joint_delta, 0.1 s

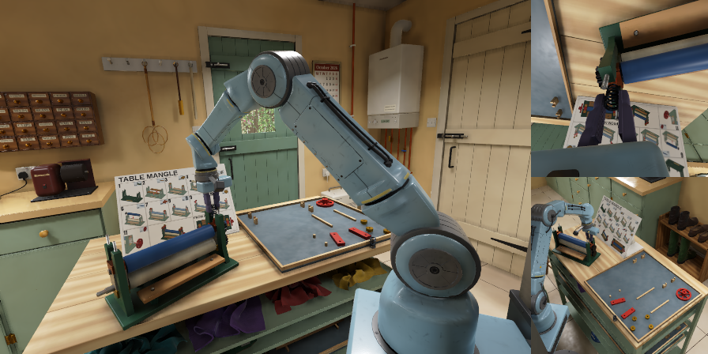R joints 2 36 -16 86 -8 70 -21, 607 -123 1046, 0 0 -100, 34 94 0, 18. Torso joints 552. Base. Camera 144 460 1291, 41 -89 -21, -91 -41 -6

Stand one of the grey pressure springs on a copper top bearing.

R500502500502502495501482
